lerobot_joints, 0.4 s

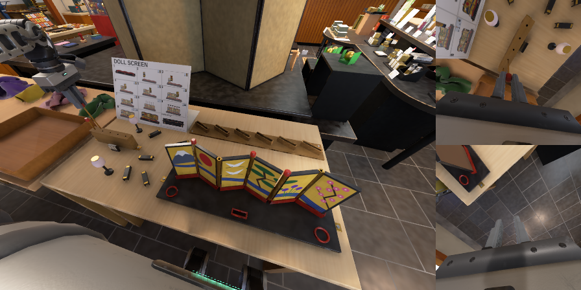R joints 131 78 -121 100 -81 98 -45, 390 -430 262, 0 0 -100, 91 -42 0, 24. L joints 109 64 -122 38 -74 87 -104, 432 642 208, 0 1 -100, -96 -27 0, 13. Torso joints 394. Base. Head 16 48. Camera 116 22 505, 64 18 -74, 28 -96 0
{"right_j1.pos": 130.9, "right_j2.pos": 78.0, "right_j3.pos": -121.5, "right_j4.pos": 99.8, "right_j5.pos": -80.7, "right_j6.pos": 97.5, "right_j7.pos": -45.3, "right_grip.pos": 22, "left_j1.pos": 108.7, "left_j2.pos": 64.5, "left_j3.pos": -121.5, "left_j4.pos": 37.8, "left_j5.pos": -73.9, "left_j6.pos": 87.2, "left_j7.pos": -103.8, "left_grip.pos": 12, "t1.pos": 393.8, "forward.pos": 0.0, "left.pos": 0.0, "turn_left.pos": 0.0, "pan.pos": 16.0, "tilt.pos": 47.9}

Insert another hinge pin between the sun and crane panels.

{"right_j1.pos": 130.9, "right_j2.pos": 77.9, "right_j3.pos": -121.5, "right_j4.pos": 99.8, "right_j5.pos": -80.7, "right_j6.pos": 97.5, "right_j7.pos": -45.3, "right_grip.pos": 23, "left_j1.pos": 125.5, "left_j2.pos": 70.1, "left_j3.pos": -121.9, "left_j4.pos": 57.9, "left_j5.pos": -81.5, "left_j6.pos": 97.4, "left_j7.pos": -90.9, "left_grip.pos": 0, "t1.pos": 393.6, "forward.pos": 0.0, "left.pos": 0.0, "turn_left.pos": 0.0, "pan.pos": 15.9, "tilt.pos": 47.9}
